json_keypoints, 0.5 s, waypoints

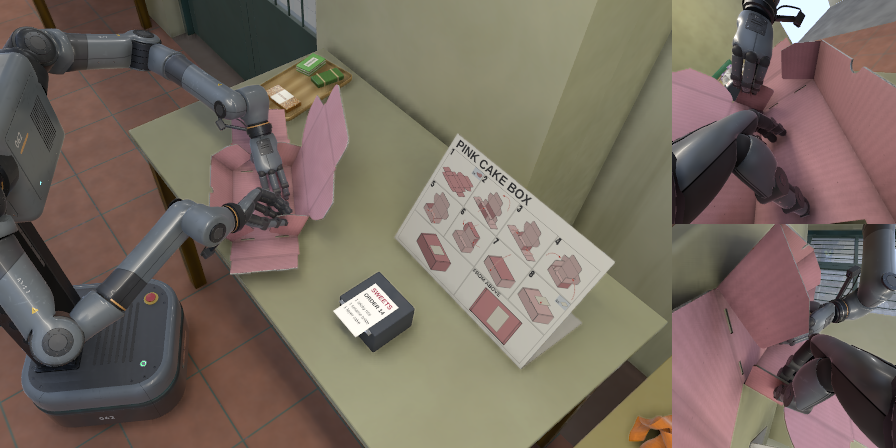R 617 -87 76, 83 2 -55, -2 100 0, 0, tips 16 36 123, 24 50 125, 6 51 123, -13 48 121. L 582 77 17, 3 -1 -100, -26 96 -2, 94, tips 17 8 123, 29 -102 124, 6 -104 124, -18 -102 121. Base. Camera 655 -960 1107, 7 63 -77, 99 -10 0
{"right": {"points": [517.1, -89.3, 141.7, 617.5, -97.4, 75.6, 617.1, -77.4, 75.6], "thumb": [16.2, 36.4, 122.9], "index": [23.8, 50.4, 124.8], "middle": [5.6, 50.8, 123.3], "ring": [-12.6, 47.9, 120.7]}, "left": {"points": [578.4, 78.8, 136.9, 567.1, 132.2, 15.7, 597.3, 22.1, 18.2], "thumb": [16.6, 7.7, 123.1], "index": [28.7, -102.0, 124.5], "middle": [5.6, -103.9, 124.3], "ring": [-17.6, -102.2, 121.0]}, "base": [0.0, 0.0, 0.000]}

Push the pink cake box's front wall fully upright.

{"right": {"points": [519.9, -89.2, 137.3, 619.2, -97.3, 69.6, 618.8, -77.3, 69.6], "thumb": [22.3, 57.5, 114.9], "index": [22.8, 34.8, 117.7], "middle": [5.6, 46.6, 121.9], "ring": [-13.0, 47.8, 120.8]}, "left": {"points": [555.9, 85.7, 181.6, 543.6, 113.4, 59.4, 576.9, 44.8, 64.4], "thumb": [16.9, -11.1, 123.4], "index": [26.8, -83.5, 124.7], "middle": [5.6, -81.8, 124.5], "ring": [-15.8, -82.7, 121.0]}, "base": [0.0, 0.0, -0.001]}
